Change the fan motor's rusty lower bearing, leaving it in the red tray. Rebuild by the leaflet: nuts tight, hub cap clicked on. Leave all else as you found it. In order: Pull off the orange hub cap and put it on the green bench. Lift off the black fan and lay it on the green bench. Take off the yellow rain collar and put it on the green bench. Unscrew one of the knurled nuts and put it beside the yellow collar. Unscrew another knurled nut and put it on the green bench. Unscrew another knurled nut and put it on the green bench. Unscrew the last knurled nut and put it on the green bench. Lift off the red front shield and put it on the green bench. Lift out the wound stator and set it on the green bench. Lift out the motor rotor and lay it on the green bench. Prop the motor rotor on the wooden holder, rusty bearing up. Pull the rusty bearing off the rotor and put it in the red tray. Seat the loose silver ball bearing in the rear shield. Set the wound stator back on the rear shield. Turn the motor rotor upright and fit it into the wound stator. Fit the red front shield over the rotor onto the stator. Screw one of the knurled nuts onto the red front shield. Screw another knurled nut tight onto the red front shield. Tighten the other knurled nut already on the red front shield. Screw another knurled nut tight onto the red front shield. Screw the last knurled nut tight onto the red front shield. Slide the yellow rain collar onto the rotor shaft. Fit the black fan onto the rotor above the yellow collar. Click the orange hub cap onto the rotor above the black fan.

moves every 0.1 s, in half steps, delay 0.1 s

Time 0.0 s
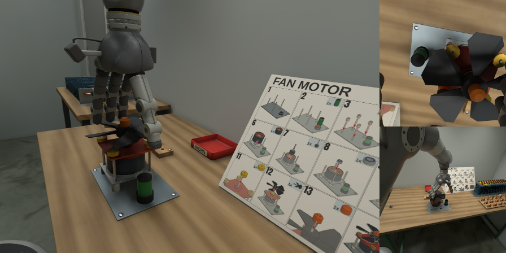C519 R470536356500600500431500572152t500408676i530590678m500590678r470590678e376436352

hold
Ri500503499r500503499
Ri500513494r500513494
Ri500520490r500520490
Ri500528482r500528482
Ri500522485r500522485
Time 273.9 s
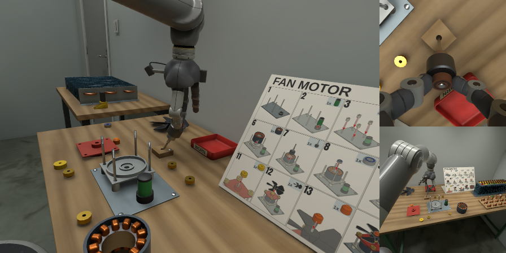C519 R494547401498600508517492598022t500476675i530610668m500521678r470610668e402458370

Rt500519493m500468484r500498501
Rt500520492i500498501m500466483r500498501
hold
Rt500521492i500499501m500464482r500499501
hold
Rt500522491i500498501m500462480r500498501
hold
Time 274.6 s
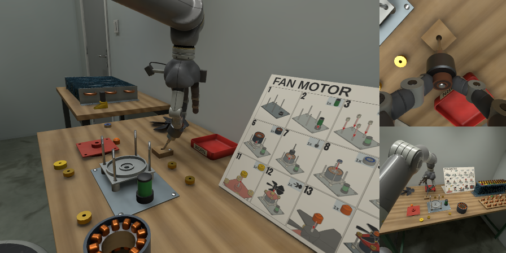C519 R494547401498600508517492598021t500476675i530606670m500521678r470606671e402458370

R500500500t500523490i500498501m500460478r500498501
R502502500
R504502500t500524490i500498501m500458477r500498501
R506502500
R506504500t500526489i500498501m500457475r500498501
R508504499t500526488i500498501m500456474
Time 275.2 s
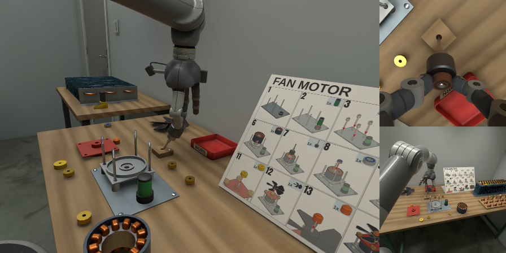C519 R495548401497600509517492598021t500476675i530604671m500521678r470604672e403459370

R510504499
R512506499t500528488i500498501m500454473r500498501
R512508499
Rt500529486i500498501m500454472r500497501
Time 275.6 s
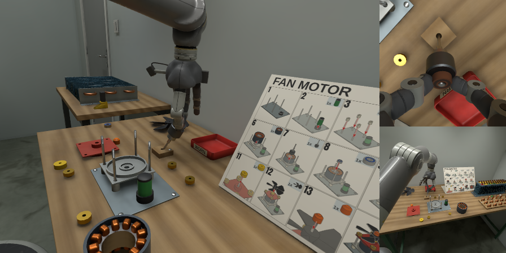C519 R496548401497600509517492598020t500476675i530602672m500520677r470603672e404460371

hold
Rt500530486i500498501m500453471r500498501
Rt500531485i500498501m500452470r500499501
Rt500532485i500498502m500451469r500499501
hold
Rt500533483i500498501m500450467r500498501
Rm500449466r500498501
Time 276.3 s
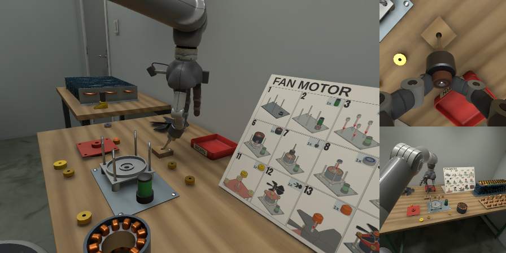C519 R496548401497600509517492598020t500477675i530598675m500520677r470599674e404460371

Rt500534483i500498501m500448466r500498501
R502502500t500535482i500498501m500447464r500498501
R498500500t500527488i500499501m500457476
R498500500t500509497i500500499m500484494r500501500
Rt500499500i500501499m500501500
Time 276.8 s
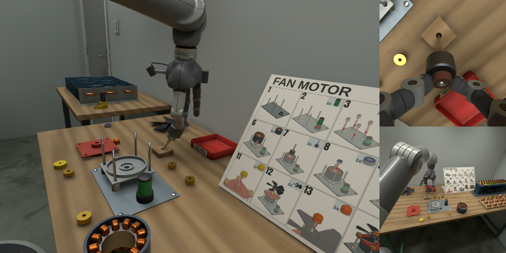C519 R496548401498600509517492598020t500477675i530597675m500520677r470597675e403459370

Rt500498500m500502500
Rt500497500m500503500
Rt500497500
hold
hold
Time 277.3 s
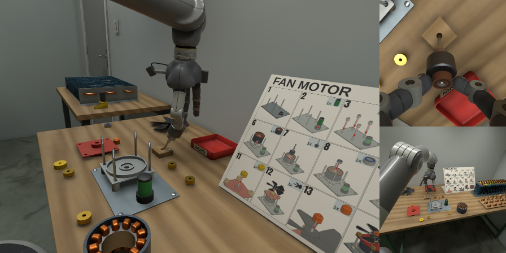C519 R495548401498600508517492598028t500472675i530598675m500524678r470599675e403459371

hold
R494498502498498500500i500508496m500502500r500507496
R490496505496498500500i500514492m500503500r500515491e496496498
Ri500516491r500516490
Ri500513492r500513491
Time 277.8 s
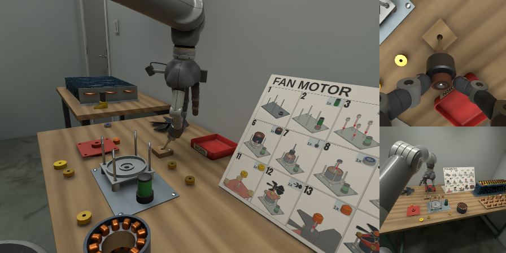C519 R494547401498600506516494599031t500472675i530607670m500526678r470608669e403459370

Rt500500501i500508494
Rt500503501i500511491m500496500r500510492
hold
Rt500505500m500496500
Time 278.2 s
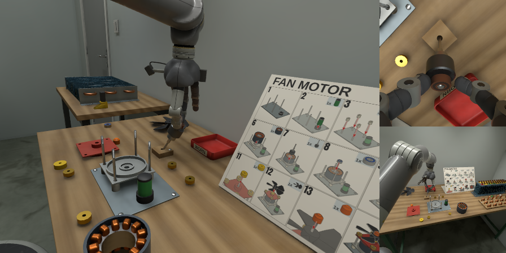C519 R494547401498600506516494599029t500472676i530620660m500525678r470621660e403459370

Rt500502500m500495500
Rt500500499r500501499
Rt500501500m500499500
Rt500517494i500497503m500479491r500497502
Rt500531486i500493506m500459477r500493506
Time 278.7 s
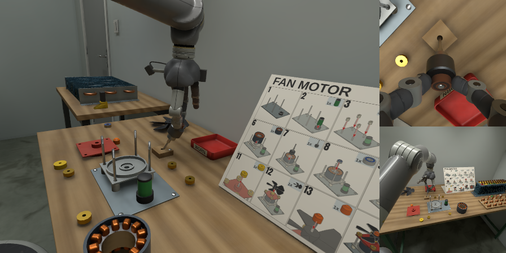C519 R494547401498600506516494599024t500474676i530624657m500521678r470624658e403459370

Rt500541478m500446463r500493506
Rt500539479i500492506m500446462r500492506
Rt500538480i500492506m500445462r500492506
Ri500492506m500444461r500492506
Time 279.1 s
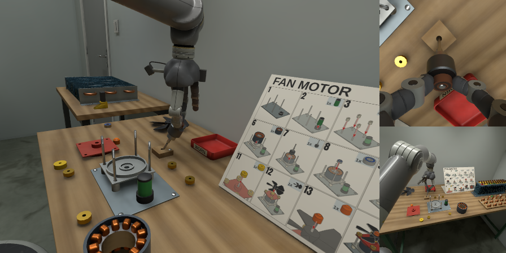C519 R494547401498600507516493598021t500477674i530615665m500522678r470614665e403458370

Ri500492505r500492505
Rt500536481i500492505r500492505
Ri500492505m500444460r500492505
Ri500492505r500492505
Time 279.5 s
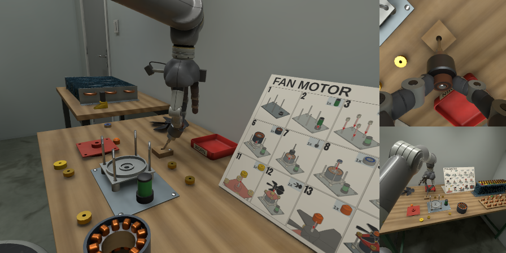C519 R494547401498600508516493598021t500477674i530604672m500522678r470604672e403458370

Ri500493504r500493504
R502500500
R504500500502500500500
R506500500504502500500i500498501r500498501
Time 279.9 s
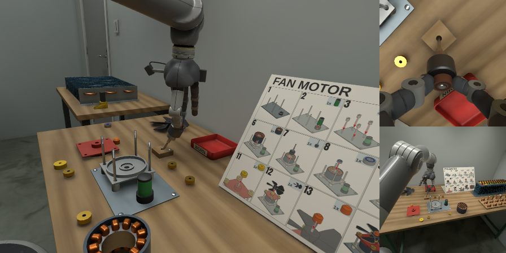C519 R494547401498600509517491598021t500478674i530599675m500521678r470599675e403459369

hold
R504498502502492500500
R504498500510478497500
R506498498516470497500
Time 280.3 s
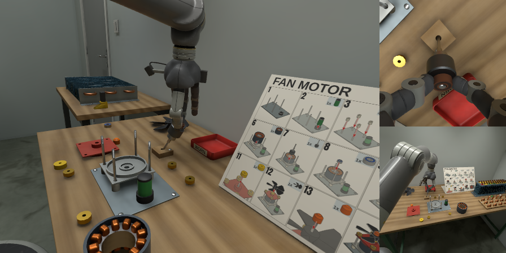C519 R495547400497599515507486599021t500478674i530598675m500521678r470597676e403459367

R504498500516468497500
hold
R502496504496508500500
R502496506486524501500
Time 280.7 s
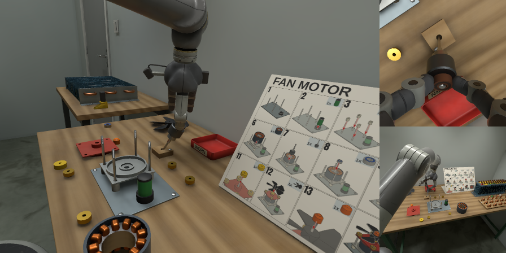C519 R495547400496598519501481598020t500478674i530598675m500521678r470597676e403460364

R502496506482530501500
R502498506480532501500
R504498506480532501500
R502498506482532501500
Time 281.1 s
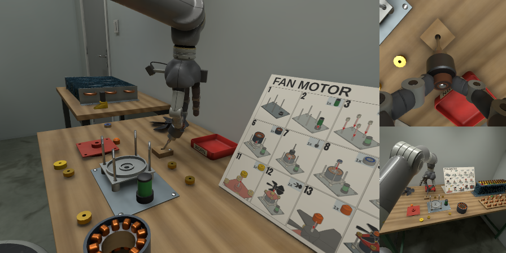C519 R495547401498600504527496596020t500477674i530598675m500520678r470597676e403459372

R504500504482532501500
R504500502490518501500
R500498500504490500500
R500498498514474499500
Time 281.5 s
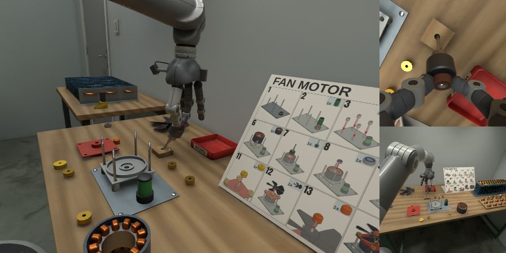C519 R495547401498600501534500594020t500478674i530598675m500520678r470597676e403459375

R502498498516468497500
R500498498518468497500t500532485i500498501m500450467r500498500
R500498498518468499500t500529487m500453471
R500498496516468499500t500525490m500458476r500498501
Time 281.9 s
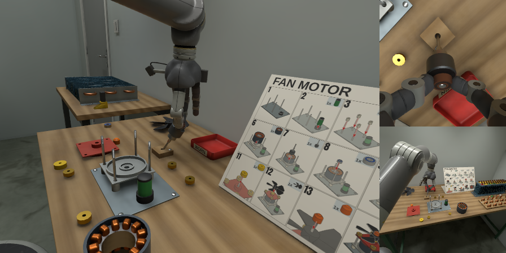C519 R495547401498599513510487599020t500477675i530597676m500520678r470595676e403459367

R500498496516468497500t500521492i500498500m500463480r500497501
hold
R500498500494510500500t500518493i500498500m500468484r500497501
R500498504484528503500t500517494i500498501m500472486r500499500
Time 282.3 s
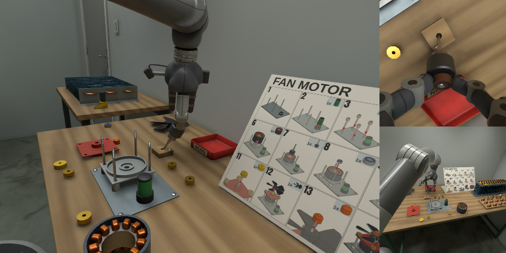C519 R495547401497599516503484599021t500476675i530594676m500520677r470592677e403460365

R498498506482532503500t500521492i500499500m500466482r500501500
R500498502488524501500t500525490m500461478r500502499
R500498502494510500500t500529487i500501500m500456473
R498498500498502500500t500524490i500498501m500462479r500498501
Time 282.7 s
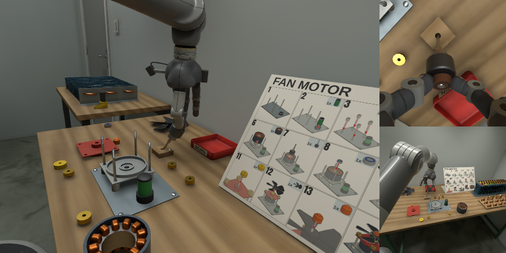C519 R495547401498600509517491598020t500476675i530593676m500520677r470594677e403459370

R500498500t500518494i500497502m500469485r500497501
Rt500517494i500498501m500471486r500498501
Ri500501500r500501500
Rt500519493i500502499m500469484r500502499
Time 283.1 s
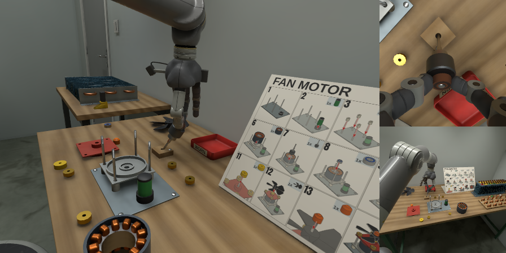C519 R495547401498600509517491598020t500476675i530594677m500520677r470594677e403459370

Rt500523490i500502499m500463480r500502499
Rt500527488i500502499m500458476
Ri500501500m500459476
Rt500521492i500497501m500466482r500497501
R498496500t500517494i500497501m500472486r500498501
Ri500499500r500499500
Rr500501500
hold
Ri500502499r500502499
hold
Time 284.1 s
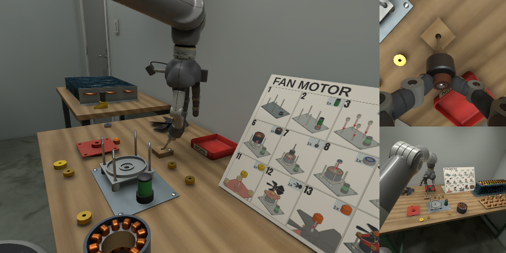C519 R495547401498600509517492598021t500476675i530593677m500520677r470593677e403459370

R496494502
R492492503
R490492501t500519493i500501500m500469484r500501500
R492492501t500523491m500463480
R494492500t500527488m500458475
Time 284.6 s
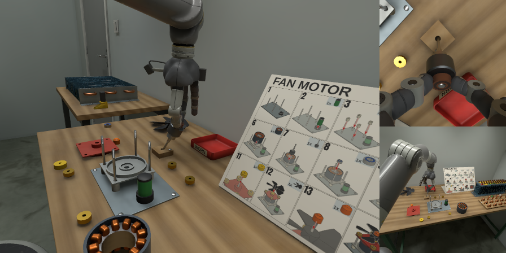C519 R493546401498600509517492598021t500476675i530595676m500520677r470595676e401457370

R498492500t500531486m500454471
Rt500534483m500450466
R500498500t500538480m500446461
hold
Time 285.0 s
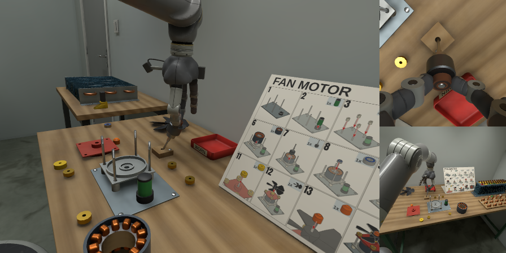C519 R493545401498600509517491598020t500477675i530595676m500520677r470595676e401457370

Rt500537481
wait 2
R498498500
R498498500504502500500
R498498498510504499500
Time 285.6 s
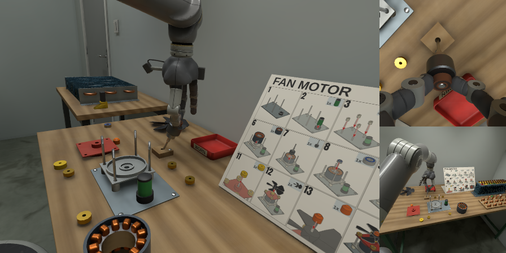C519 R493546401498599511518489598020t500477675i530595676m500520677r470595676e401456369

R500496496514506499500
R500496500504502500500
R500496506490494501500
R501498508480490501500
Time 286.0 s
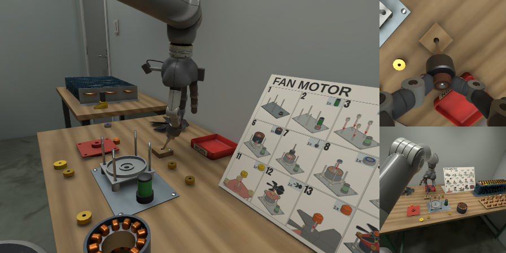C519 R493546401498600509516491598020t500477675i530595676m500520677r470595676e401456369

R500498504482492501500
R500496500496500500500
R500496494512506499500
R497496492520510497500
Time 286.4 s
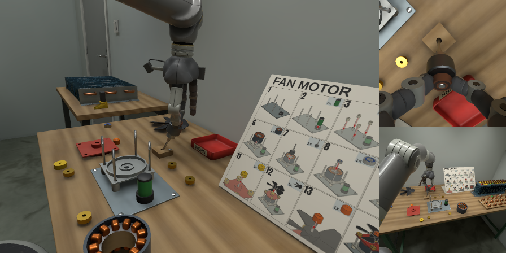C519 R493546401497600508517492598019t500477675i530595676m500519677r470595676e401457370

R498496496520508497500e491492458
R498496502504500500500
R500498506488494503500
R501498508480492503500
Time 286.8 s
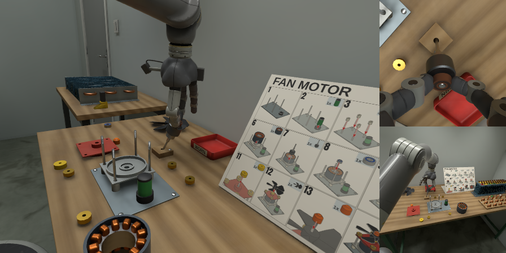C519 R493546401498599511518489598019t500477675i530595676m500519677r470595676e401457368

R500496504480492501500
R500496498496498500500
R500496496514506497500
R499496492522510497500
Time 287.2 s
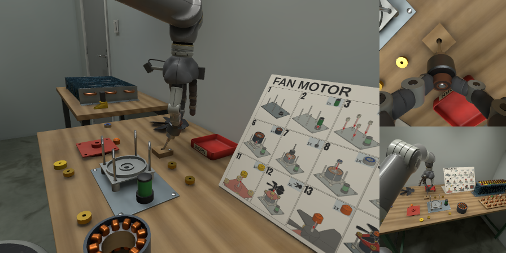C519 R493546402498600508517492598019t500477675i530595676m500519677r470595676e401457369

R500496496520508497500
R500498502504502500500
R498496506486494503500
R501496508478490503500
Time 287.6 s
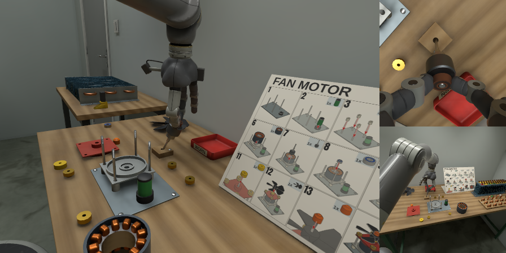C519 R493546401498599511518489598019t500477675i530595676m500519677r470595676e401456368

R500498504480492501500
R500498498496500500500
R500496494514506499500
R499496492522508497500
